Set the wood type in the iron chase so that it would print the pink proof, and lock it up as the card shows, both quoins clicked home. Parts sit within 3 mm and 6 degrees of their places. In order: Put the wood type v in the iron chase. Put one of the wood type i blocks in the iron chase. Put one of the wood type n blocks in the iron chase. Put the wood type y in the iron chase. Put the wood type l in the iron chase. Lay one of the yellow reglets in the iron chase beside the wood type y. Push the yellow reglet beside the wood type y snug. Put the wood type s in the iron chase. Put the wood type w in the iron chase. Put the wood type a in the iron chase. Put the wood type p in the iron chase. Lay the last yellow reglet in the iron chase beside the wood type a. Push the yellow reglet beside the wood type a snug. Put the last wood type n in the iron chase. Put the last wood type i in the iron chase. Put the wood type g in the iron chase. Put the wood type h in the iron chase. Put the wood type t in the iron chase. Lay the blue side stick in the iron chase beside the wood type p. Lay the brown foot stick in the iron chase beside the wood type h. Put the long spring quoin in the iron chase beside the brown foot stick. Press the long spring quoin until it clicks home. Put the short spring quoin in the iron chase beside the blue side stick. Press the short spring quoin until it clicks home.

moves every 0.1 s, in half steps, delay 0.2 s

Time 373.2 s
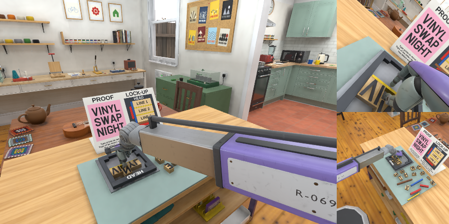C523 R451632413503600499445503584004t515532622i515565623m506535580r491530574l483531564e487576376

R502470500
Rl500501502
Rl500501502
hold
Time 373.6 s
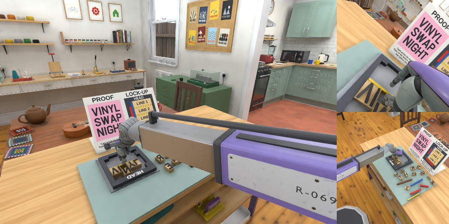C523 R451627414503600499445503584004t515531622i516565623m506536586r491531578l482532570e487572376

hold
R502496500494500496500t500496500i499503500
R504496500488500493500t500492500i499507500
R504494500481498489500t500490500i500510500
R506492500475498486500t500489500i500511500
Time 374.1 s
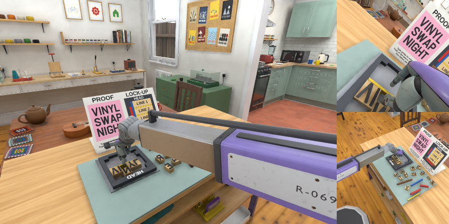C523 R451627414505600496446506584007t515529622i515566623m506536586r491531578l481533571e486571377

R504492500473498484500t500492500i500508500
R504492500473498482500
R504492498475498484500
R504492500477498486500
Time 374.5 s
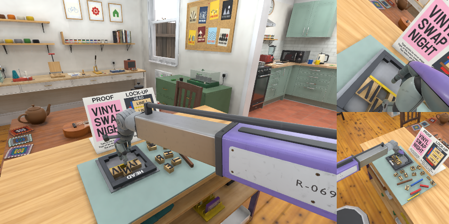C523 R452626413514597480446525580025t515517622i515578623m506536587r491531578l481533571e482567385

R506496500483498489500
R504498500488500493500
R504508498
R504516498
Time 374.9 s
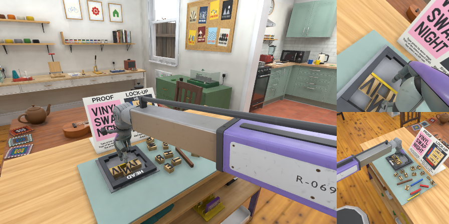C523 R453626413523591466448541575026t515516622i515579623m506536587r491531578l481533571e477565393

R504522496
R506518492
R509510489
R511504487
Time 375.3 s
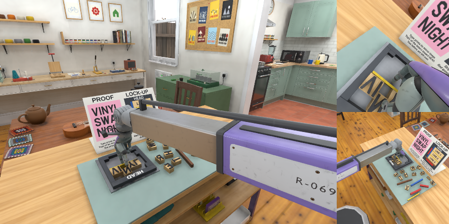C523 R453629412524591465449542575026t515516622i515579623m506536587r491531578l481533571e477568394

R515500481
R517498477
R520496475
R520498475
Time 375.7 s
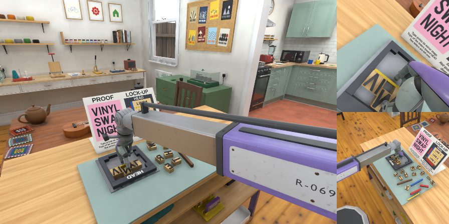C523 R456631409524591465449542575026t515516622i515579623m506536587r491531578l481533571e479569391

R517498477
R513498483
R509498491
hold
